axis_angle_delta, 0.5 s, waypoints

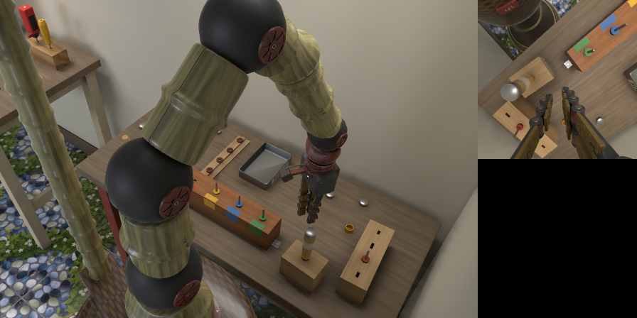R 458 32 977, -1 1 -100, 39 92 0, 18. Camera -124 -368 1871, 46 53 -72, 76 -65 1

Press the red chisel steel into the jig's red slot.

position: 4.4 -10.8 -0.1; rotation: -0.02 -0.01 -1.00 32.6
